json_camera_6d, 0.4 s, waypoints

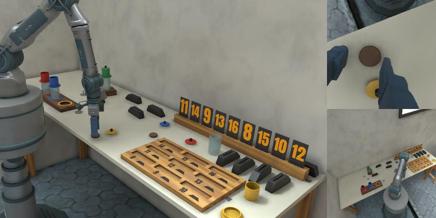R -333 92 1625, -4 87 49, -9 -50 86, 56. Base. Camera 740, 3 -93 -37
{"arm": {"position": [-0.333, 0.092, 1.625], "rotation": [-0.995, 0.010, -0.102, -0.094, -0.497, 0.863], "gripper": 0.056}, "base": [0.000, 0.000, 0.000]}

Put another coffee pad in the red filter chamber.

{"arm": {"position": [-0.334, 0.093, 1.627], "rotation": [-0.995, 0.010, -0.102, -0.093, -0.496, 0.863], "gripper": 0.056}, "base": [0.000, 0.000, 0.000]}
